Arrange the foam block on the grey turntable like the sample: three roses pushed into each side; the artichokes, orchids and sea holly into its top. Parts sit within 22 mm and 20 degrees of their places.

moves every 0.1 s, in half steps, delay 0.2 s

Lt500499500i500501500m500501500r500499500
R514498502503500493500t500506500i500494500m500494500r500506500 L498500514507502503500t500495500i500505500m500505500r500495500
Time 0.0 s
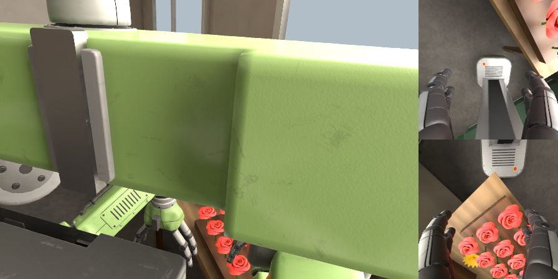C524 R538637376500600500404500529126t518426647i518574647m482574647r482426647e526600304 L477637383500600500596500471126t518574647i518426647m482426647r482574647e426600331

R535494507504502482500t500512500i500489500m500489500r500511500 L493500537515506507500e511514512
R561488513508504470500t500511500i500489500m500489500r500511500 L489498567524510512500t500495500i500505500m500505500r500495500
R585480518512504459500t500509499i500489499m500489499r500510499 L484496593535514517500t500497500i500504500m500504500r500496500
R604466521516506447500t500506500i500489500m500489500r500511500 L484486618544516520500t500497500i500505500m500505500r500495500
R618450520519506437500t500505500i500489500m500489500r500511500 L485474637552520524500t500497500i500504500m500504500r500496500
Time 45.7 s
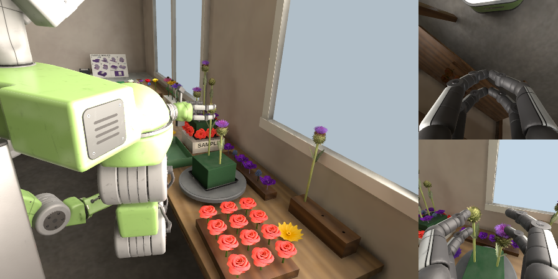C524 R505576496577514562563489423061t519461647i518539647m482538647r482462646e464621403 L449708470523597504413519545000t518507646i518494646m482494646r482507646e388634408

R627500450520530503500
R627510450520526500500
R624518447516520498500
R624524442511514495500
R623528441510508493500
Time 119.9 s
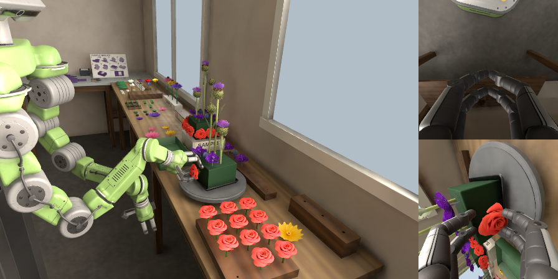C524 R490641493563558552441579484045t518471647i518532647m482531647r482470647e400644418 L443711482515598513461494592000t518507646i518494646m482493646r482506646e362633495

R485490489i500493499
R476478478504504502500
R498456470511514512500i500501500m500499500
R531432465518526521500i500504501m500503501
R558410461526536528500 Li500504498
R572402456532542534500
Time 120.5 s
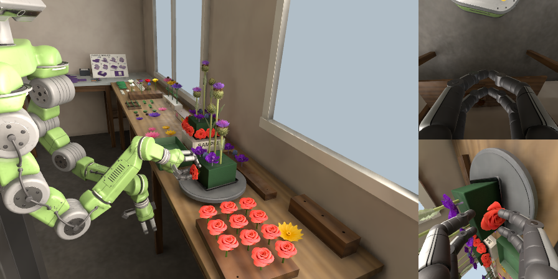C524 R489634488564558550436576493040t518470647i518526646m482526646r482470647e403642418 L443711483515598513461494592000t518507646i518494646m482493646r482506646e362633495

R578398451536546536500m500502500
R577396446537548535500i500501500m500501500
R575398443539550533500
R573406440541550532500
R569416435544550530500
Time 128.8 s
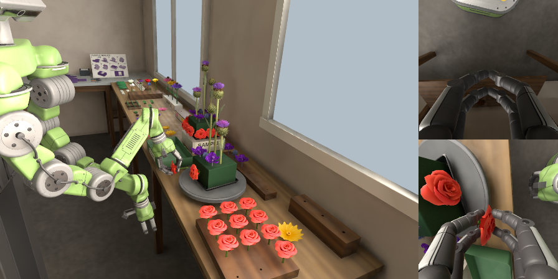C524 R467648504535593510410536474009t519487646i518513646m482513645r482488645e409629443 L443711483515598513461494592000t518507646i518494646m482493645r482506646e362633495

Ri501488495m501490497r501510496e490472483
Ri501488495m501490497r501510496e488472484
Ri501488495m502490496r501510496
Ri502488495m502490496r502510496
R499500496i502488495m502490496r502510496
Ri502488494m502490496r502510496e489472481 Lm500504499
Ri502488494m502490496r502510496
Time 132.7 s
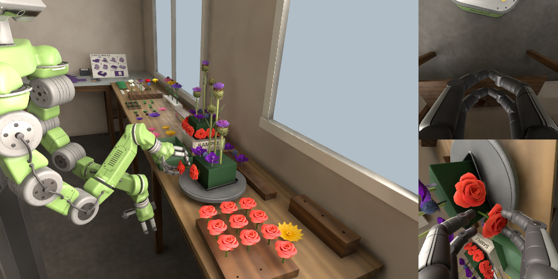C524 R476642504563569536428569496044t519470647i518531647m482533647r482470646e400641428 L444711483515598513461494592000t518507646i518494646m482493646r482506646e362633495

R510498497519508481500i500499500m500496500
R516498498519506481500 Lm500503498
R521498502512504486500 Lr500497498
R525498504i500497500m500494500
R525498504m500493499 Lm500503499
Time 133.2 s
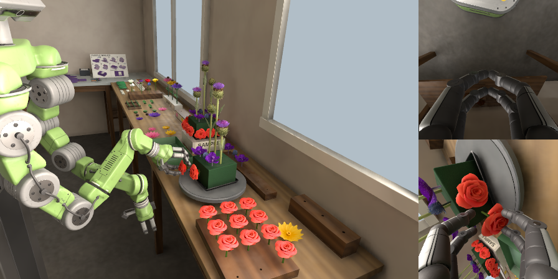C524 R478642504571558540435576506046t519470647i518532647m482533647r482470646e396644424 L443711482515598513461494592000t518507646i518494646m482493646r482507646e362633495

R522498504i500496500m500492499
R517498503502502499500i500495499 Lr500497499
R511498502m500491498
Ri500494499m500491498
Rm500491498 Li500504499
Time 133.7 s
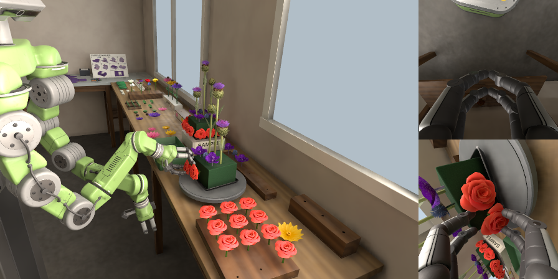C524 R483642505572556540436577507045t519470647i518532647m482532647r482470646e398643425 L443711483515598513461494592000t518507646i518494646m482493646r482507646e362633495

hold
hold
R485490489 Li500504498
R471478481501504502500i500496499
R484454472508516511500i500501500m500497500 Lr500496499
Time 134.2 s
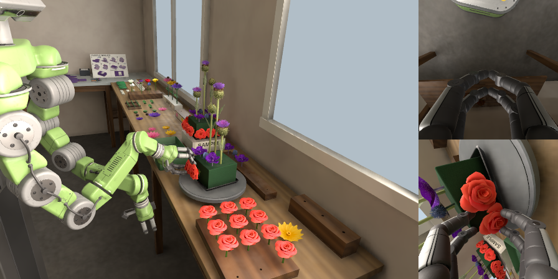C524 R483642505572556540436577508043t519470647i518529647m482530646r482470646e398644425 L444711483515598513461494592000t518507646i518494646m482493646r482507646e362633495

R511428465515530524500i500503500m500504501 Lm500504499
R536410454523540535500m500506501
R549400442528546542500m500505501
R553404430533546543500
R554410418536544543500
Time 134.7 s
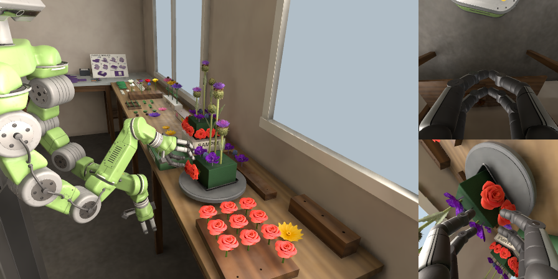C524 R485626496569565532428560533043t519470647i518529646m482528646r482470646e408635433 L443711483515598513461494592000t518507646i518494646m482493646r482506646e362633495

R553422407541542542500
R554432397545542542500
R551448386548538539500e566452435
R549460380549534536500
R548474376552532534500
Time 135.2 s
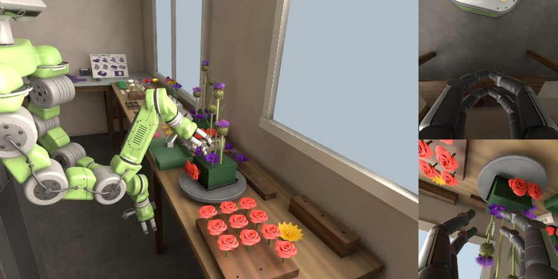C524 R499605472553577535435511575043t519470647i518530646m482529647r482470646e429618426 L444711483515598513461494592000t518507646i518494646m482494646r482506646e362633495

R544490374555532532500
R538510371557532530500
R532528373556530529500
R524548376554530527500 Li500503498
R517564381553530526500
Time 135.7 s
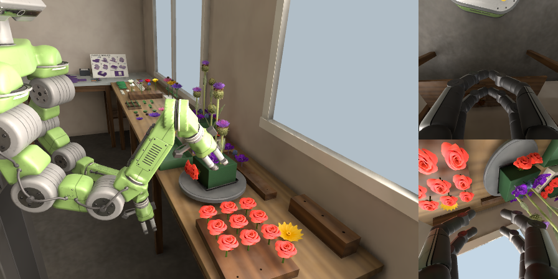C524 R511603439544569558465454582043t519470647i518530646m482529647r482470646e432618399 L444711482515598513461494592000t518507646i518494646m482494646r482506646e362633495

R510578391552528524500
R504590400550526521500 Li500503499
R499598410546524519500 Lm500503498
R496598419540522518500
R493590433533518515500
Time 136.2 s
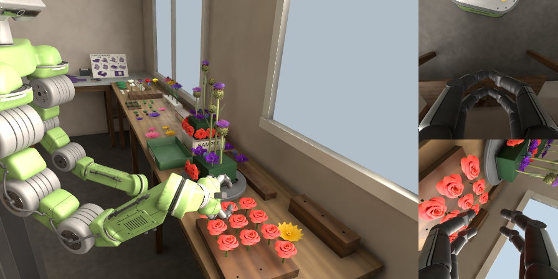C524 R515622409547546575499415553043t519470647i518530646m482529647r482470646e420630385 L444711482515598513461494592000t518507646i518493646m482494646r482506646e362633495

R491580447528516512500
R491564460521512509500
R492548471516510505500 Li500504499
R494526485
R496506495501502502500
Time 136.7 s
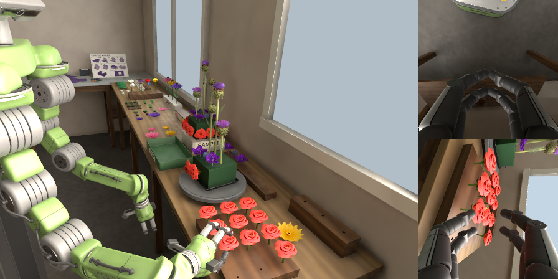C524 R514643393554530579515405526043t519470647i518530646m482529647r482470646e413635382 L444711482515598513461493592000t518507646i518493646m482493645r482506646e362633495

hold
hold
hold
hold
hold
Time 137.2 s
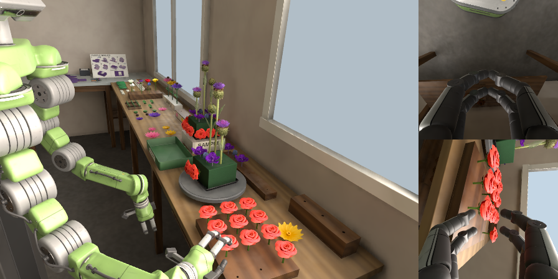C524 R514646392555529578517404524043t519470647i518530646m482529647r482470646e413636382 L444711482515598513461493592000t518507646i518494646m482493645r482506646e362633495

R498498504
hold
R498498504
hold
R497498502
hold
R501500509t500506500i500496501m500495500r500504501
R506506523
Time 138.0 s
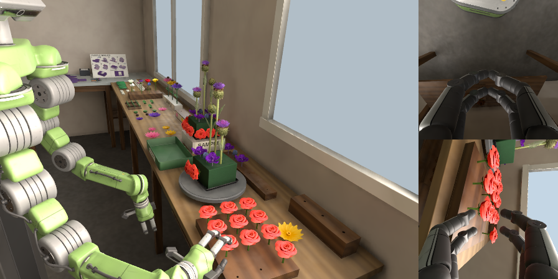C524 R514646392555529578517404524043t519470647i518530646m482529647r482470646e413636382 L444711482515598513461493592000t518507646i518494646m482493645r482506646e362633495

R513512535t500506499i500495500m500495500r500504500
R519516543t500506500i500494500m500495500r500505500 Lm500504499
R521514542t500506500i500494500m500495500r500506500
R519510536i500495500m500495500
R514506527t500505500i500494500m500495500r500505500
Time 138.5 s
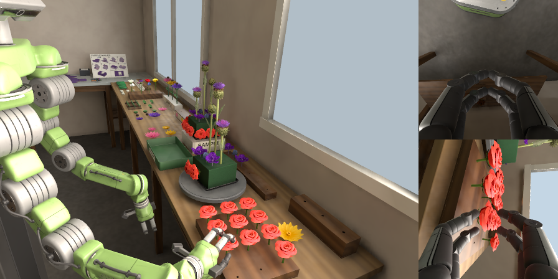C524 R518649401555529578517404524027t519479647i518523647m482522647r482476647e414636385 L444711482515598513461493592000t518507646i518494646m482493646r482506646e362633495

R509502516t500506500i500494500m500495500r500506500
R503500508i500494500m500495500
Rt500506500i500494500m500495500r500506500
Rt500501500i500499500m500495500r500501500
Rt500503498i500495498m500496498r500504498
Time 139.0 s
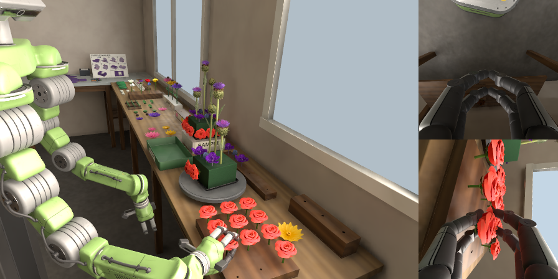C524 R521650405555529578517404524014t519486647i518516647m482516647r482483647e415636386 L444711482515598513461493592000t518507646i518494646m482493646r482506646e362633495

Rt500507497i500490496m500491496r500509496
Rt500510495i500485494m500487494r500515494
Rt500510496
R497486502
R497466502
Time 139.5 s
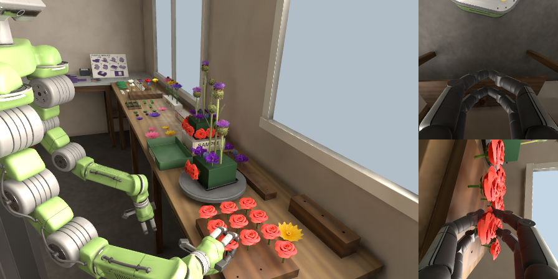C524 R521650405555529578517404524011t519488646i518515647m482514646r482485646e415636386 L444711482515598513461493592000t518507646i518494646m482493646r482506646e362633495

R497448502499498498500
R495438504495494494500
R490436507488482487500
R483440515478468476500
R479442522470458470500
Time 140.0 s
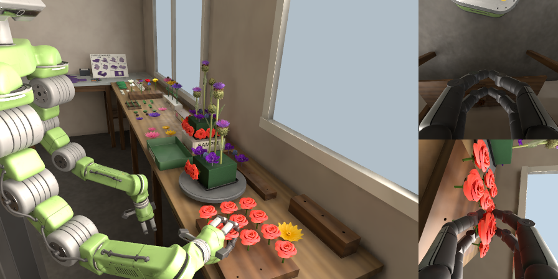C524 R520638405552530580511405529010t519488646i518514646m482514646r482486646e418634385 L444711482515598513461493592000t518507646i518494646m482493646r482506646e362633495

R478446528464454464500
R479452535462450461500 L500488497497502502500
R479460540462450461500 L503466488494504509500
R480466544462450461500 L509442481491508514500
R484476549462450461500 L513418481486512518500m500503498
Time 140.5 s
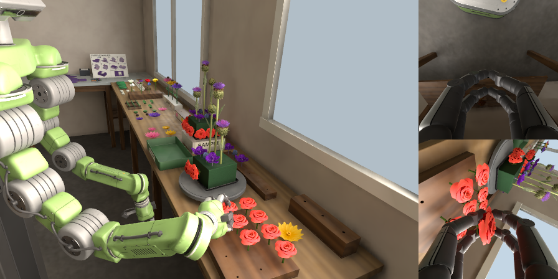C524 R514625413529544585464423552009t519488646i518513646m482513645r482486646e428625384 L444708481512599511463494593000t518507646i518494646m482493646r482506646e363632495

R484486553461450459500 L515398497484518519500r500497498
R485494558461452459500 L514382519480524517500
R486502562462454458500 L511376546479528512500
R487508564462454458500 L504384571479532505500r500497499
R485516568462452461500t499508497i501489496r501510497 L501396593482532499500e516472523
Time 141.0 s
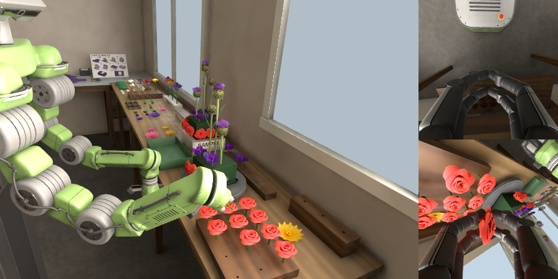C524 R510623427513566574418465546008t520488646i518513646m482513645r482487646e435619392 L448681482499600495481505598000t518507646i518494646m482493645r482506646e372622495

R482520570462452461500 L503408606485532493500
R477524571463450463500 L517418611486534488500
R472526570464448464500e484506556 L535428613490538483500
R466532572464448464500e475506558 L556440608494542477500
R461534573464446467500e467506556 L576452601496544474500
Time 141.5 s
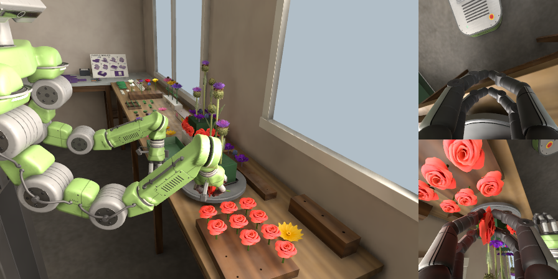C524 R505630445511585552401509506008t520489646i518513646m482513645r482487646e435621406 L452657509503598480513519597000t518507646i518494646m482493645r482506646e378614502

R456536572465444469500i501489496m501491497r501510496e463506551 L591464592498546470500
R451538572466444473500e460512551 L603474581501544467500e549498534
R449538566468448476500e462514547 L604482568504540468500
R452534557470454480500 L601488558505538469500
R460530547477462485500 L586492544504530472500
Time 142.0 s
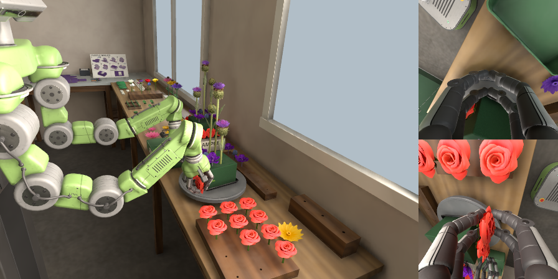C524 R494640464515594529417528452008t520489646i518513646m482513646r482487646e425624420 L477649532519594473555513582000t518507646i518494646m482493645r482506646e398610517

R467522536483470490500 L567498531505522476500m500504499
R476512522490482493500 L545498517504514485500
R489504508t498508496i501489496m501490496r501510496 L521498505
R496500498500498500500 L503498498502500496500
Ri501489496m501490496r501510496
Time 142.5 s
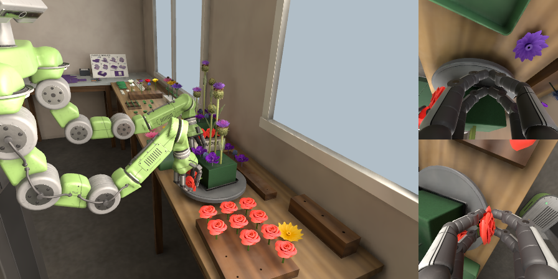C524 R487646473519596519433527431008t519489646i518513646m482513646r482487646e420627426 L493647540528591470571501570000t518507646i518494646m482494646r482507646e409608524

Ri501489496m501490496r501510496
R499498498t499508497i501489496m501490496r501510496
Ri501489496m501490496r501510496
Ri501489496m501490496r501510496
Ri501490496m501490496r501510496
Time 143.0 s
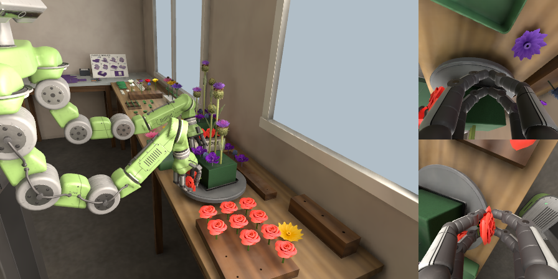C524 R487646472518596519433526430008t519489646i518513646m482513646r482487646e420627426 L493648540529591471571500571000t518507646i518494646m482494646r482507646e408608524

R498498497i501490496m501490496r501510496 L498498494
R499498496i501490496m501490496r501510496 L500500493
Ri501490496m501490496r501510496
Ri501490496m501490496r501510496
Ri501490496m501490496r501510496
Ri501490496m501490496r501510496
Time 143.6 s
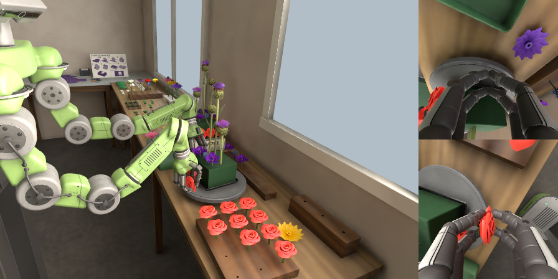C524 R487646472518596519433526430008t519489646i518513646m482513646r482487646e420627426 L494648539529591471571500571000t518507646i518494646m482494646r482507646e409609523

R500500500498504501500i501490496m501490496r501510496
R504502505496506505500i501490496m501490496r501510496
R511502512496506505500i501490496m501490496r501510496e513476511 Le507512503
R519500519i501490496m501490496r501510496
R520498520i501490496m501490496r501510496
R519498519i501490496m501490496r501510496
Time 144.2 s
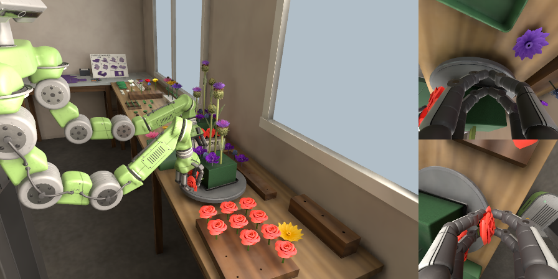C524 R490647475516597516430523432008t519489646i518513646m482513646r482487646e423623428 L494648539529591471571500571000t518507646i518494646m482494646r482507646e409610523

R514496512i501490496m501490496r501510496
R509496509i501489496m501489496r501508497
R504496505i502488496m501489496r502508497
Ri502489496m502489496r502508497
R500498500i502489496m502489496r502508497
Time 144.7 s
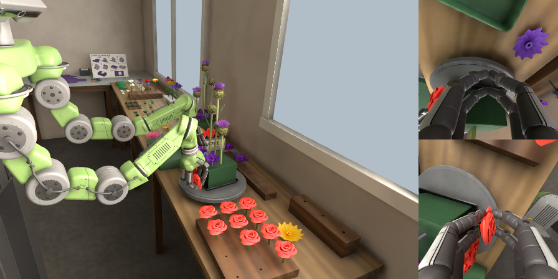C524 R493647478516597516430523432008t519489646i518513646m482513646r482488646e426621431 L494648539529591471571500571000t518507646i518494646m482494646r482507646e409610523

Ri502489496m502489496r502508497
Rt499506497i501491496m501491496r501507497
R499496498502498499500t500502499i500496499m500497499r500503499
R499496498504494495500t500499500i500501500m500501500r500499500
R498496497511496492500t500499500i500501500m500501500r500499500
R496494495522500489500t500498500i500501500m500501500r500498500
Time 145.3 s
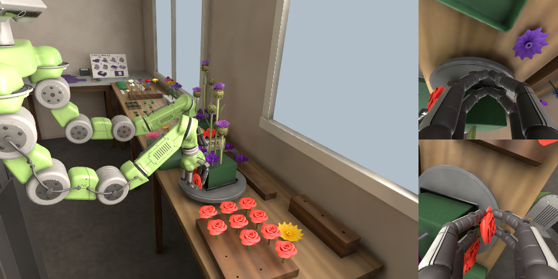C524 R493647478517597518432524431010t519489646i518515646m482515646r482487646e426622430 L494648539529591471571500571000t518507646i518494646m482494646r482507646e409610523

R495490494534502483500t500497500i500501500m500501500r500497500
R494484492544502475500t500494500i500504500m500504500r500494500
R495478489550504474500t500488500i500510499m500511499r500489500
R495476486550506474500t499485501i500515499m500517500r500486501
R497484490534504483500i500515499m500516499
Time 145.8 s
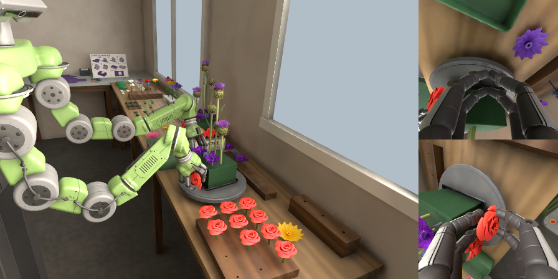C524 R493643478534582547438556446024t519482646i518522647m482521646r482481646e415635419 L494648539529591471571500571000t518507646i518494646m482494646r482507646e409610524

Ri500507500m500507500
Rt500498500i500499500m500498500
R498500501500500500500
R497498500502500499500
R500498500513502493500 L496496498
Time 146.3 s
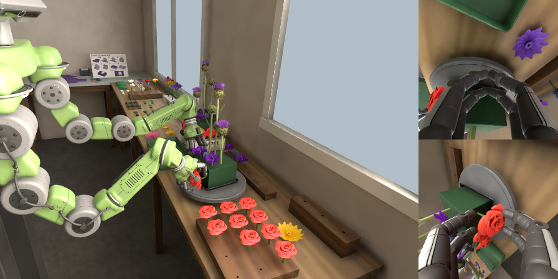C524 R493641477541571557442568456045t518470647i518532646m482532646r482471647e409639414 L494648539529591471571500571000t518507646i518494646m482494646r482507646e409610524

R505498504525504487500
R510496507525506487500
R515496511516504491500m500497501
R517498517i500497501
R519500519m500494500
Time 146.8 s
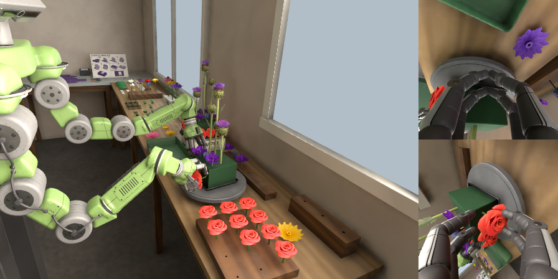C524 R495640478547559566446578469046t518470647i518533646m482534647r482470647e404642411 L493647539529591471571500571000t518507646i518494646m482494646r482507646e409610523

R515500517i500495500m500493499
R511498512i500494500m500492499
Rm500492499
Ri500495499m500492499
Ri500495499m500492499
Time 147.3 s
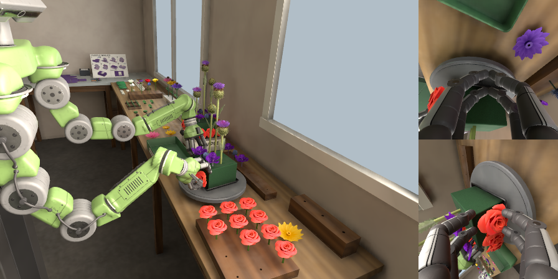C524 R498640481547558566447579469045t518470647i518531647m482532647r482470647e407642413 L494648539529591471571500571000t518507646i518494646m482494646r482507646e409610523

hold
R498494501 L499500498
R489490488i500496499m500493498 L503504493
R477484472504502502500m500493498 L505510486
R478480459516508515500i500499500m500497499 L508516480
R485474456530512530500i500502501m500503501 L508522477
